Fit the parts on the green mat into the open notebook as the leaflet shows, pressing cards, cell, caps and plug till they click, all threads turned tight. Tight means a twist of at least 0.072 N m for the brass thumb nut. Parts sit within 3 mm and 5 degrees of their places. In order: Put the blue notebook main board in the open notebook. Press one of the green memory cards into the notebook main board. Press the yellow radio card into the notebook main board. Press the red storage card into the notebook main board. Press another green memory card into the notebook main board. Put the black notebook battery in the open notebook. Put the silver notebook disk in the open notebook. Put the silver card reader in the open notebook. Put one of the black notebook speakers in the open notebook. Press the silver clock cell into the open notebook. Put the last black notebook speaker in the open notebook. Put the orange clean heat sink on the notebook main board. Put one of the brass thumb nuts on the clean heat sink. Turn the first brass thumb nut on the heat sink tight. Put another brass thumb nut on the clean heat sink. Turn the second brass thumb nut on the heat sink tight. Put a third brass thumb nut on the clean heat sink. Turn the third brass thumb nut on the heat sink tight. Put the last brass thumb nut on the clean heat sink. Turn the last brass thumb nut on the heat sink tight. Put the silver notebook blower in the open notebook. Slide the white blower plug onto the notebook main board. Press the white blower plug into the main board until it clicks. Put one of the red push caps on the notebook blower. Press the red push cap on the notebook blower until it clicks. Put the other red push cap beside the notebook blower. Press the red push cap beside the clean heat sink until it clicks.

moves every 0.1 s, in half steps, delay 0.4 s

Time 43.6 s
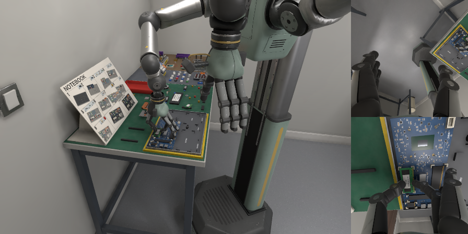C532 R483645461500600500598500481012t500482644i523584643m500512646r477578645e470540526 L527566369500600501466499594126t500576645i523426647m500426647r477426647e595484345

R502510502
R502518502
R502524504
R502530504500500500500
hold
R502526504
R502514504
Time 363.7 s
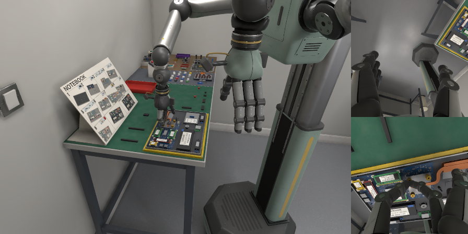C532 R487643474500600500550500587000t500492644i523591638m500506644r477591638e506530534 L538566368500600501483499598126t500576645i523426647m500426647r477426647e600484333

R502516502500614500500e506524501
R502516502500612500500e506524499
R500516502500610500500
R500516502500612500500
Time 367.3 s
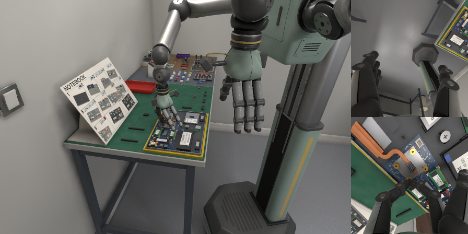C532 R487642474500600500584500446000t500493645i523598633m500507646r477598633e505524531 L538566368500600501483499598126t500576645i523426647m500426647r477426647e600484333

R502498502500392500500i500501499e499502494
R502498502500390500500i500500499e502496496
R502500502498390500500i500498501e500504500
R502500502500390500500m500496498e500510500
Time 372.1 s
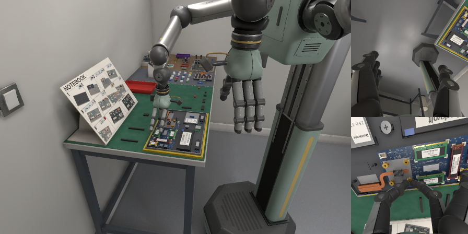C532 R487642474500600500495500400000t500491645i523602629m500508646r477602629e506533536 L538566368500600501483499598126t500576645i523426647m500426647r477426647e600484333

R504498500500390500500i500495504r500502499
R502498502500392500500e498468476
R502500504500390500500i500495504e498478480
R500500502500392500500i500495503
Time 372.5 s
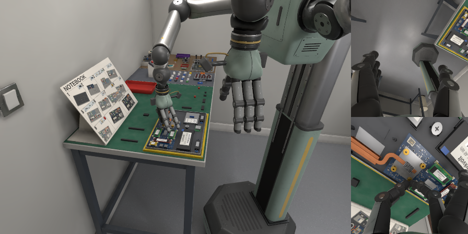C532 R487642474500600500571500430000t500492645i523598632m500506646r477594636e505526532 L538566368500600501483499598126t500576645i523426647m500426647r477426647e600484333

R500498502498392500500r500499500e500500498
R502498502498390500500e500506504
R502500504500392502500r500498501e500504498
R502498502500390502500r500496502e499500494
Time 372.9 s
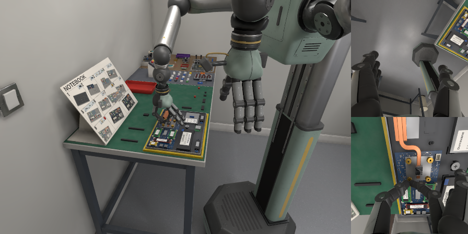C532 R487642474501600500600499505000t500492645i523594636m500507646r477596635e504520528 L538566368500600501483499598126t500576645i523426647m500426647r477426647e600484333

R502498502500390500500e500506498
R502500502500392500500e502502500
R500500504500390500500e499502494
R502500502500396500500e500508498
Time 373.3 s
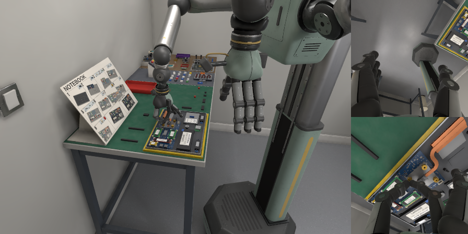C532 R487642474500600500563500578000t500492645i523590638m500507646r477594636e504521529 L538566368500600501483499598126t500576645i523426647m500426647r477426647e600484333

R502512502500438500500
R502522504498486500500
R502518502498542500500
R502516502500590500500
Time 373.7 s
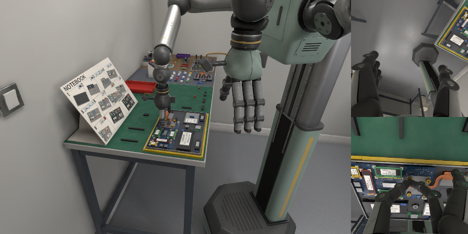C532 R487642474500600500485500599000t500492645i523590638m500507646r477590638e504521529 L538566368500600501483499598126t500576645i523426647m500426647r477426647e600484333

R502516502500608498500
R502516502500614498500
R502516502500612500500
R502516502500612500500
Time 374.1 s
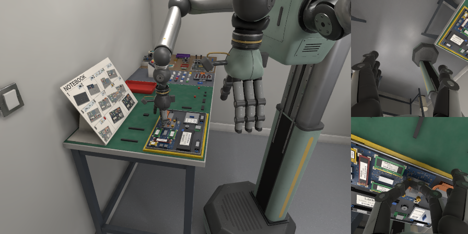C532 R487643474500600500489500599000t500492645i523590638m500506644r477590638e505525531 L538565368500600501483499598126t500576645i523426647m500426647r477426647e600484333

R502516502498614500500t500500501i500512491m500504503r500512491
R502516502500612500500t500502501m500501503
R502516502500612500500e508532503
R504516502500612500500t500502500e508526503
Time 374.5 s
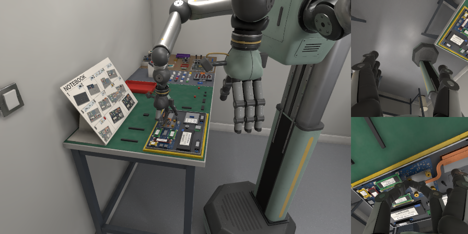C532 R487643474500600500567500574000t500492644i523590638m500506644r477590638e506533534 L538566368500600501483499598126t500576645i523426647m500426647r477426647e600484333

R504518502500612500500r500502499e510532503
R502518502500612500500m500500502e510534503
R502518502498612500500m500499502
R502518502500612500500
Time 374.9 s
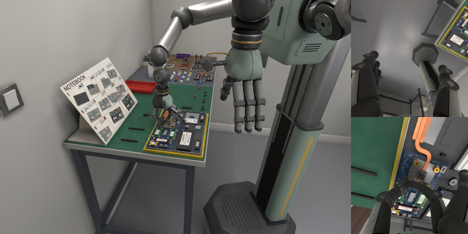C532 R487643474500600500600500500000t500493645i523601630m500507644r477601630e507538536 L538566368500600501483499598126t500576645i523426647m500426647r477426647e600484333

R502518502500614500500e508524499
R502518504500614500500e504512498
R500518504500612500500e502506496
R500518504500614500500m500500502e504510498
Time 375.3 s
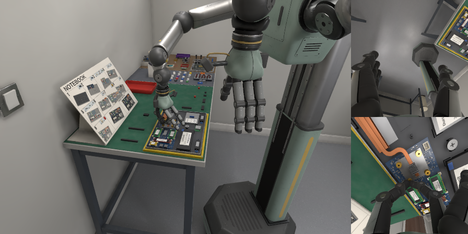C532 R487643474500600500568500426000t500492645i523602629m500506644r477603629e509544538 L538566368500600501483499598126t500576645i523426647m500426647r477426647e600484333

R501518506500612500500e504510498
R503518506500612498500t500502499m500504502e504510498
R503518506500614500500t500505498i500499502m500499500r500498502e502506498
R503518506500604500500i500497503r500496503e504512500
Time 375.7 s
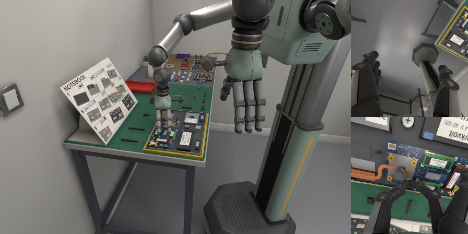C532 R487643474500600500490500401000t500491646i523602629m500505644r477603629e509545538 L538566368500600501483499598126t500576645i523426647m500426647r477426647e600484333

R503516506500566500500i500495504m500499501r500495504
R503516506500524500500i500494505r500496503
Ri500494505r500494505
Ri500495504r500494505
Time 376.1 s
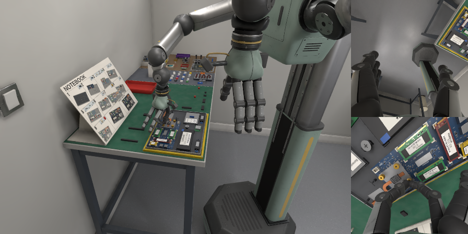C532 R487643474500600500420500441000t500492645i523602629m500505644r477602630e510545538 L538566368500600501483499598126t500576645i523426647m500426647r477426647e600484333

R503514506i500495504
R503504506t500502499i500499500m500501501r500499500e498494498
R502494504500494500500t500499499i500505496m500503502r500505495e492476497
R502492504500456500500t500496500i500510492m500505502r500508494e489470493
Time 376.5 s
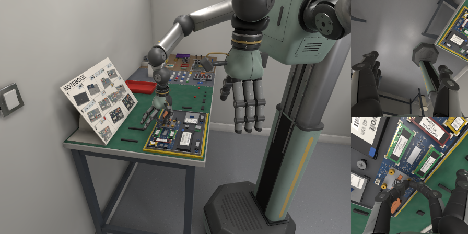C532 R487643474500600500410500457000t500492645i523596635m500505644r477596635e510545538 L538566368500600501483499598126t500576645i523426647m500426647r477426647e600484333

R502494504500414500500r500509493e491472491
R504496502500394500500r500506495
R502496502500390500500t500502500m500499500
R502498502500392500500t500505500m500496500
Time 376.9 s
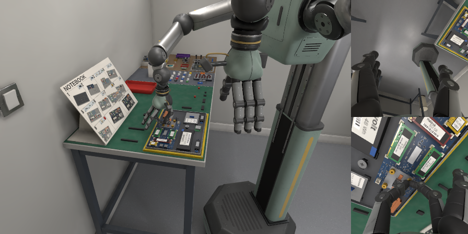C532 R487642474500600500413500451000t500491645i523595635m500507645r477595635e508541538 L537566368500600501483499598126t500576645i523426647m500426647r477426647e600484333

R500498502500392500500e493470487
R500500502500390500500t500504500m500496500
R502498500498390500500t500502499m500497499
R502498502498390500500t500504498i500498502m500495498r500496503e492468481
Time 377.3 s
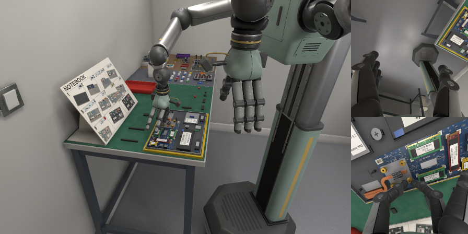C532 R487642474500600500474500403003t500489645i523602629m500510646r477602630e507536536 L538566368500600501483499598126t500576645i523426647m500426647r477426647e600484333

R500498502500392500500i500496504m500494497r500495504
R502498502500390500500i500495504m500495498r500495504
R502500502500390500500i500496504m500495498r500496503
R502500502500392500500i500497503r500496503
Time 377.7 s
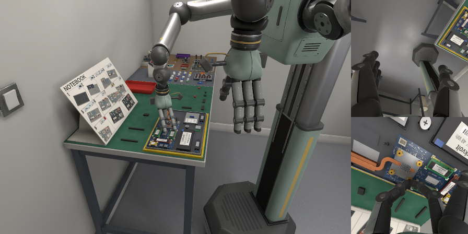C532 R487642474500600500555500416000t500492645i523602629m500507647r477602629e505529534 L538566368500600501483499598126t500576645i523426647m500426647r477426647e600484333

R500498502500390500500i500497503r500497503
R502498502498388500500i500498501r500497502e499488490
R502498502498392500500r500496503e500502500
R502500504500390500500r500496503e502506502
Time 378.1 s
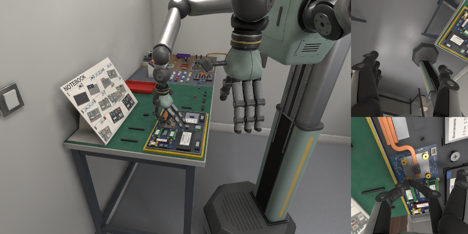C532 R487642474500600500599500484000t500493645i523598633m500507646r477597633e505523530 L538566368500600501483499598126t500576645i523426647m500426647r477426647e600484333

R502500504500392502500e500504498
R502500502500390502500t500503499m500496498e499500494
R502498502500390500500e500502496
R500496502500390500500e500506500
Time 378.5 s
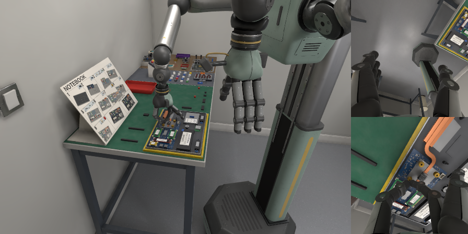C532 R487642474501600500578500563000t500493645i523592638m500507646r477593636e505521529 L538566368500600501483499598126t500576645i523426647m500426647r477426647e600483333

R500502502500398500500
R502514502500436500500e501510490
R502520502498484500500t500502499e500532502
R504518502498544500500e504550520
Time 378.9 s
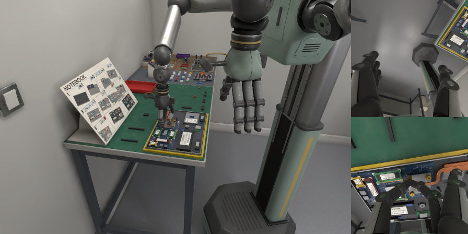C532 R487642474500600500505500600000t500493645i523591638m500507646r477591638e505521529 L538566368500600501483499598126t500576645i523426647m500426647r477426647e600484333

R504518502500588498500e506554518
R504518502500608498500t500503499e508546515
R504518502500612500500e507542513
R504518502500612500500e507540511
